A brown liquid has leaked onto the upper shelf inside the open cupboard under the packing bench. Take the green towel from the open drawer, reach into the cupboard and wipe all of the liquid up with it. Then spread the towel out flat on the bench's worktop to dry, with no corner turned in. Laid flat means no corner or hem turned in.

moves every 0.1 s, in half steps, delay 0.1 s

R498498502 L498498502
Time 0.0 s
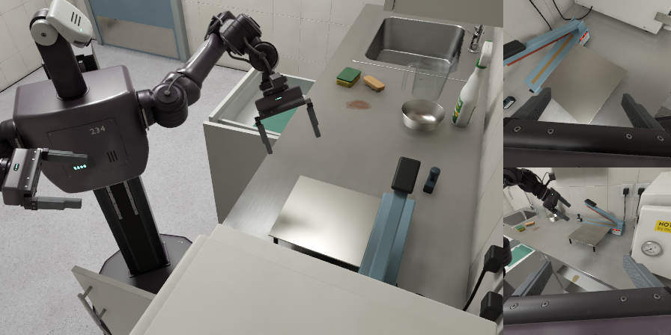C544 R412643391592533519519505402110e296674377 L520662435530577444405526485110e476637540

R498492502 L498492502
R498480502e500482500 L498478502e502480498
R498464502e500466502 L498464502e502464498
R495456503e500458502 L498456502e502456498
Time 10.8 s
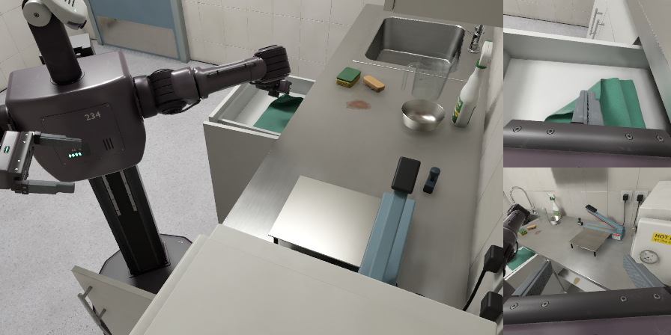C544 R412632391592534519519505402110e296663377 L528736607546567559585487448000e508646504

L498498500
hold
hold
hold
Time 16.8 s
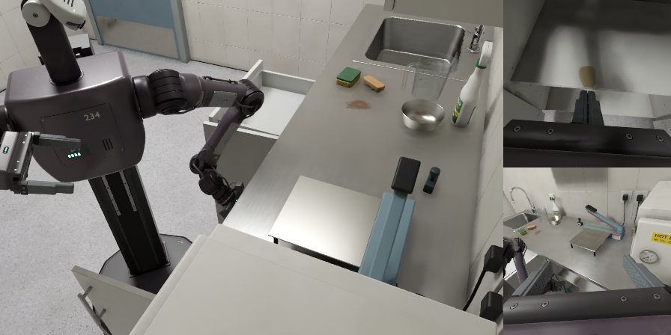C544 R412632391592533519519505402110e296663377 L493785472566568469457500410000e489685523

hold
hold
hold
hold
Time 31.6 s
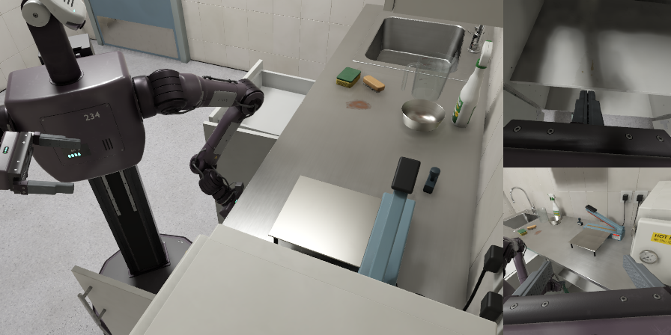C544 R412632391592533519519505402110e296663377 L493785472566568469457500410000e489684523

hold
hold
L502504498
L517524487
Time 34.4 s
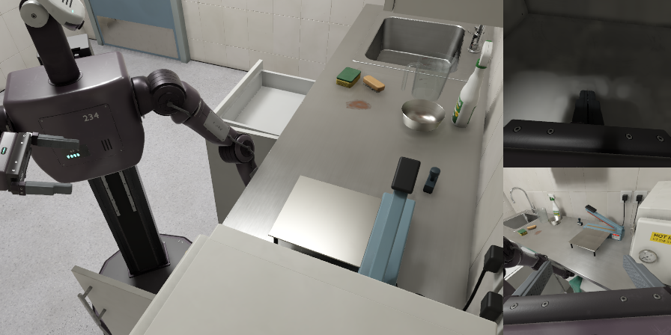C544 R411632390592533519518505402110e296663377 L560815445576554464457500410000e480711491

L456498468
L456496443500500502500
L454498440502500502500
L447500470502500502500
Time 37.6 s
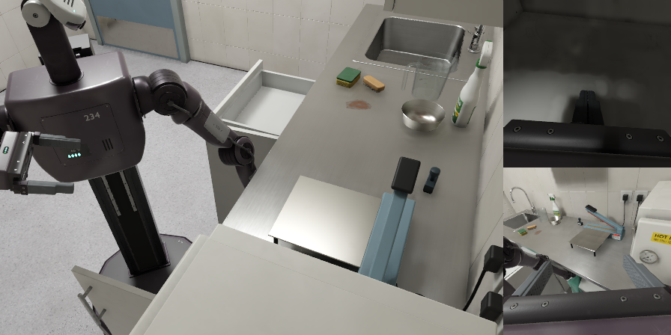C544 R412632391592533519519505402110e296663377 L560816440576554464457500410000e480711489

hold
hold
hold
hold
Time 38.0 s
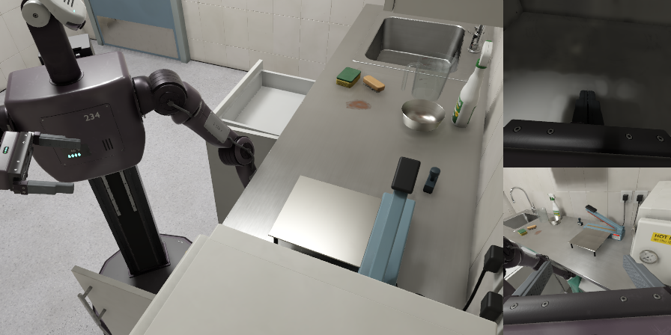C544 R412632391592533519519505402110e296663377 L560815440576554464457500410000e480711489

hold
hold
hold
hold
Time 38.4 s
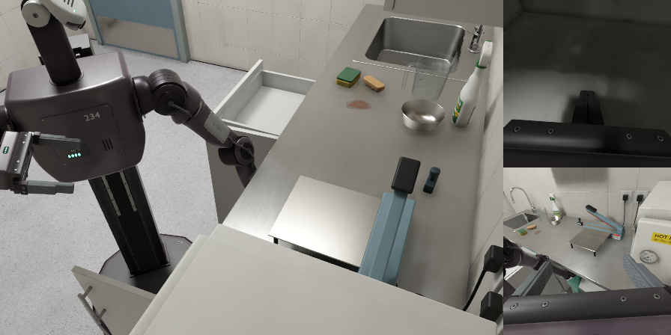C544 R412632391592533519519505402110e296663377 L560815440576554464457500410000e480711489

hold
hold
hold
hold
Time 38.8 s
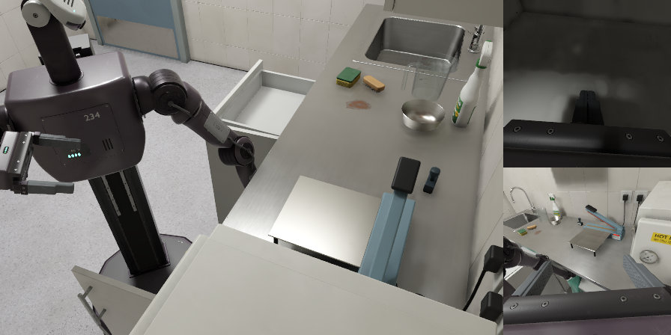C544 R412632391592533519519505402110e296663377 L560815440576554464457500410000e480711489

hold
hold
hold
hold
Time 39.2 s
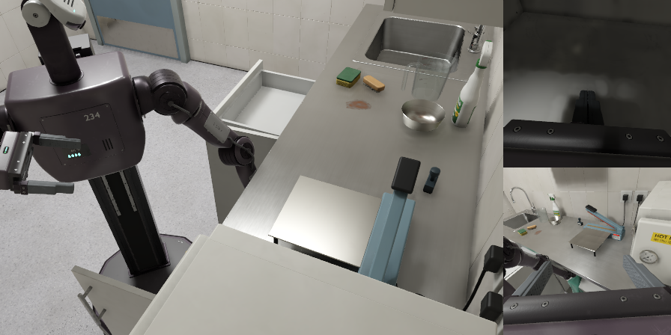C544 R412632391592533519519505402110e296663377 L560815440576554464457500410000e480711489

hold
hold
hold
hold
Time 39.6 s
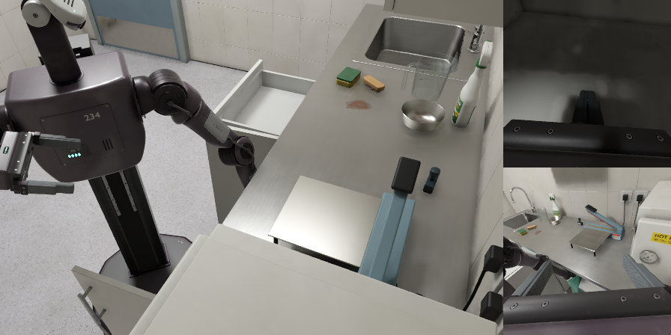C544 R412632391592533519519505402110e296663377 L560816440576554464457500410000e480711489

hold
hold
hold
hold
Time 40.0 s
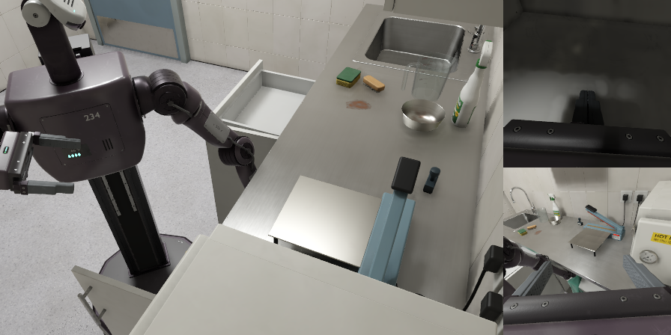C544 R412632391592533519519505402110e296663377 L560816440576554464457500410000e480711489

hold
hold
L466498507502500502500
L434498512503500505500
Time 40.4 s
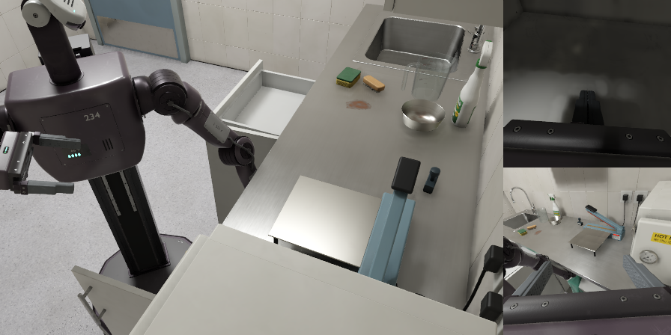C544 R412632391592533519519505402110e296663377 L557815441576555464457500410000e481710491

L420498517503500507500
L422498517503500507500
L422500517503500505500
L426498520503500505500
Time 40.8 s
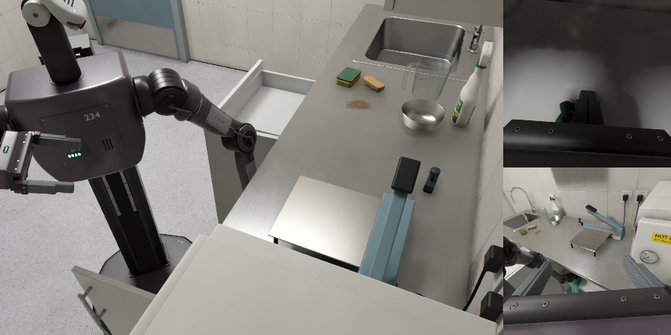C544 R412632391592533519519505402110e296663377 L542815444573559466457500410000e482707500

L431498532503500507500
L439498544503500507500
L441496550501500504500
L441488552501500504500
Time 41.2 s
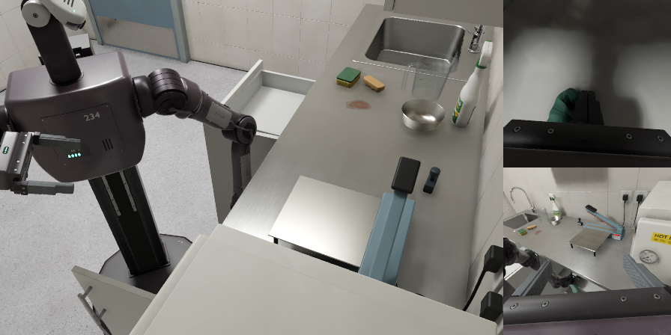C544 R412632391592533519519505402110e296663377 L527815452570563467457500410000e482704508

L437466543503500505500
L436444531
L433436526502500502500
L431434525
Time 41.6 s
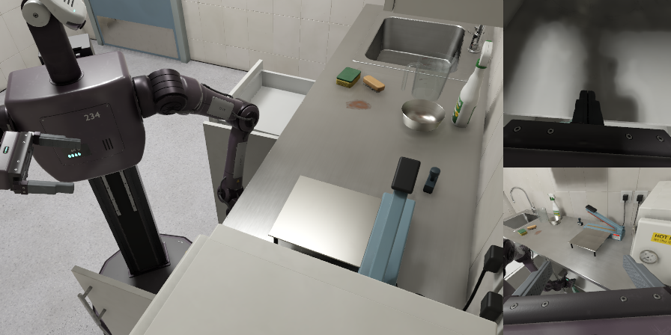C544 R412632391592533519519505402110e296663377 L513807460568566468457500410000e484697516

L431430525500500502500
L431430525500500502500
L430432527502500502500
L437436525
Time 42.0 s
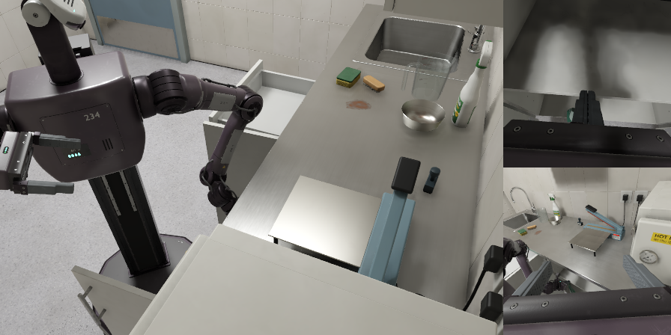C544 R412632391592533519519505402110e296663377 L498792466567568469457500410000e488689521

L462460514500500500500
L489486504
L500498500
hold
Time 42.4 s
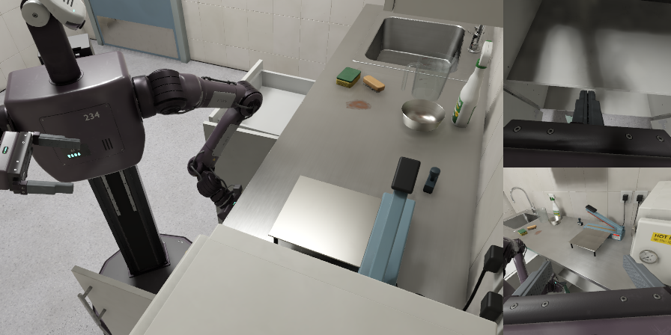C544 R411632391592533519519505402110e296663377 L491785469566568469458500409000e488686523

hold
hold
hold
L498500500
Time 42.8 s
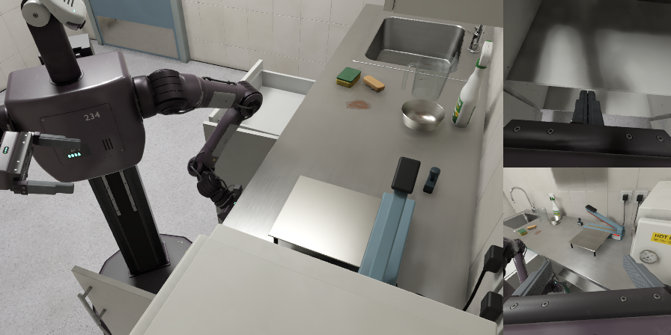C544 R412632391592533519519505402110e296663377 L491785469566568469457500409000e487686523

hold
hold
hold
hold
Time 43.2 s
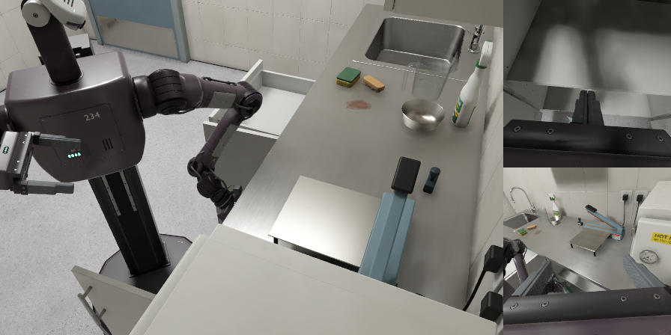C544 R412632391592533519519505402110e296663377 L491785469566568469457500409000e487686523

hold
hold
hold
hold
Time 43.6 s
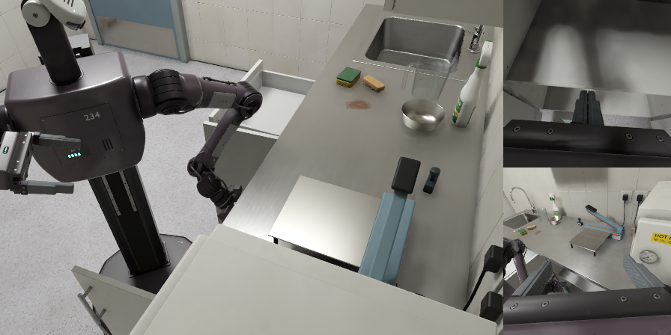C544 R412632391592533519519505402110e296663377 L491785469566568469457500409000e487686523

hold
hold
L519522490
L537546480
